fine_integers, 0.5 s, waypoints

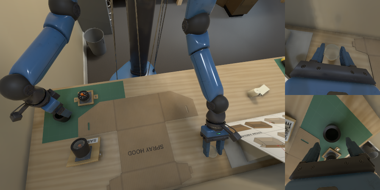R 552 -235 75, 0 0 -100, -35 -94 0, 84. L 603 458 46, 74 25 -62, 31 -95 -1, 49. Base. Camera 645 125 649, -37 -2 -93, -18 98 5
55234,-23467,7494,-30901,5578,67,8397,60250,45773,4633,-26711,-4246,-12934,4923,0,0,0

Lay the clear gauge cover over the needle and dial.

55181,-23509,7536,-30894,5576,55,8397,54894,28199,7809,-28879,790,-12589,3940,0,10,0
